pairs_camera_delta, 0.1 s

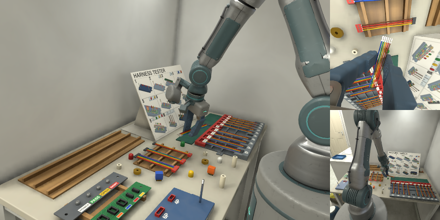R 89 78 1019, -13 83 54, -59 -51 63, 20. Base. Camera 466, 8 -95 -31

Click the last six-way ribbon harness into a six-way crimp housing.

position x=+49 y=-9 z=+42 rotation rx=-0.2 ry=+13.9 rz=+2.7 grip=-10
